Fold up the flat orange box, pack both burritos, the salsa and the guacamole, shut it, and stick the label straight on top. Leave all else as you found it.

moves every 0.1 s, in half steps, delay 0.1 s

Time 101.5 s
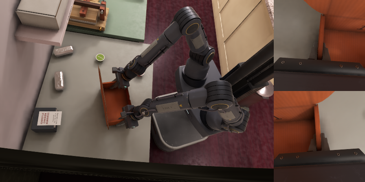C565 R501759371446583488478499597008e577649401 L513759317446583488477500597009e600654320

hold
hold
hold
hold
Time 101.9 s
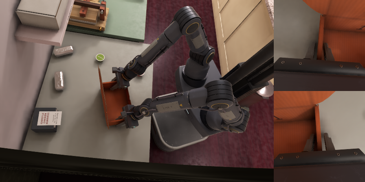C565 R501759371446583488478499597026e577649402 L513759317445583487477500597026e600654321

L501500498
R500478500500500504500 L499482497500498504500
R498444504 L497458496499496506500
R501414503 L498432499
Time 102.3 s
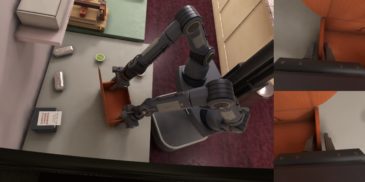C565 R501753371445582488478499597026e579647405 L513754317444581486476500597026e602652321

R500400504500500500540 L500416500499500502540
R525416513501500494540 L509414491499506497540
R560454535503500486540 L526428482499512493540
R589484553505500478540 L542446468502520488540
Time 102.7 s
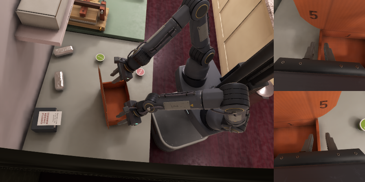C565 R507737375449585489478499597049e588641420 L515737315445582488480501598027e611645311

R607500563505500473530 L561462456501528482540
R614508567506500472500 L572472444500534479529
R616512568507500470500 L575474443500536479500
R603528561507502467500 L573476446501534478500
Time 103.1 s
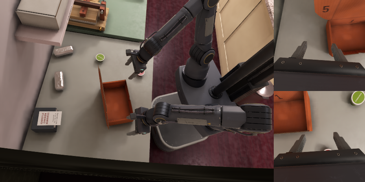C565 R530738389467594493477499597079e601638432 L529730304455589500503502600070e624642292

R593550555507502463500 L574476445501534478500
R563548539506500472500 L554482459501526485500
R530524516503500486500 L526492482501512494500
hold
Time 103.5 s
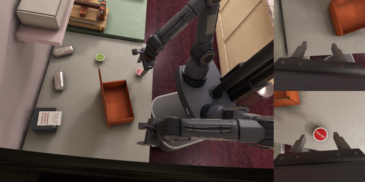C565 R544746397485599497478500597079e601638434 L540727296466594508522500598070e632642285

hold
hold
hold
R501534503
R503568504500498500497
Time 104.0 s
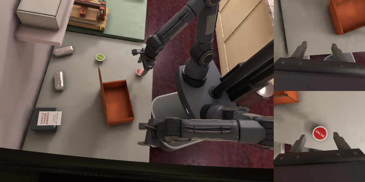C565 R543746397486599497478500598079e599638433 L540727296466594508521500598070e632642285

R503572504
R502552501
R502526501
R503508499
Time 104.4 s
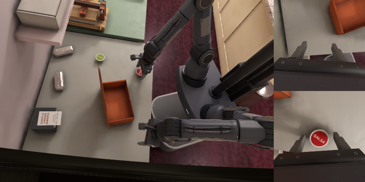C565 R544760397486599497477500597076e591641430 L540727296466594508521500598070e632642285

R503500499500500500497
hold
R502498501500500500497
hold
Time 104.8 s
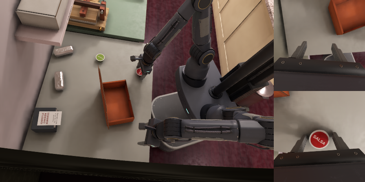C565 R544761397486599497477500597070e591641429 L540727296466594508521500598070e632642285

R502498501500500500497
hold
R500498500500500500497
hold
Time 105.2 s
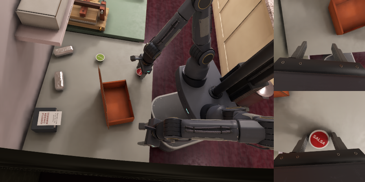C565 R544760397486599497477500597064e591641430 L540727296466594508521500598070e632642285

R503500499500500500497
hold
R502500501500500500497
hold
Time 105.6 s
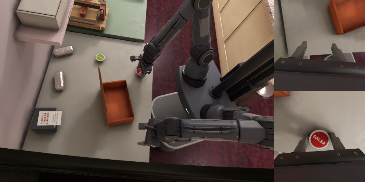C565 R544760397486599497477500597058e591641429 L540727296466594508521500598070e632642285

R502498501499500502497
hold
R500498500500500500497
hold
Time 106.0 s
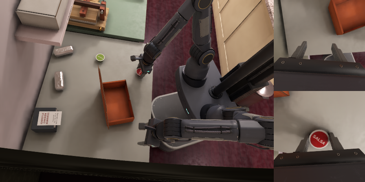C565 R544760397486599496477500597053e591641430 L540727296466594508521500598070e632642285

R502500501500500500497
hold
hold
hold
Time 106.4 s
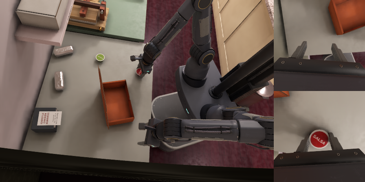C565 R544760398486599496477500597053e591641430 L540727296466594508521500598070e632642285

hold
R501488498
R501470498
R500430500
R497400496502500501500
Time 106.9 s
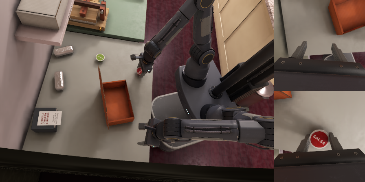C565 R544756397486599497477500597053e593640431 L540727296466594508521500598070e632642285

R487402477
R475430454
R457462429
R447486409
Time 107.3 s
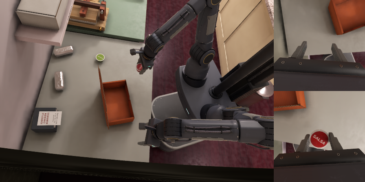C565 R538737388486599497477499597053e598638431 L540727296466594508521500598070e632642285

R439496398
R439498398
R440498397
R443498396
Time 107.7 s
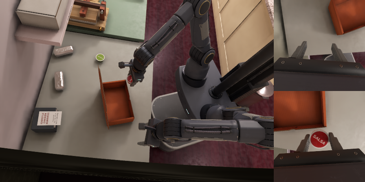C565 R526737368486599498477499597053e586642420 L540727296466594508521500598070e632642285

R458506397
R477514401
R491512438
hold
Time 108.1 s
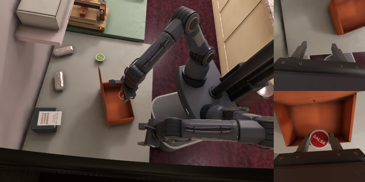C565 R518739346486599498477499597053e574651402 L540727296466594508521500598070e632642285

hold
hold
hold
hold
hold
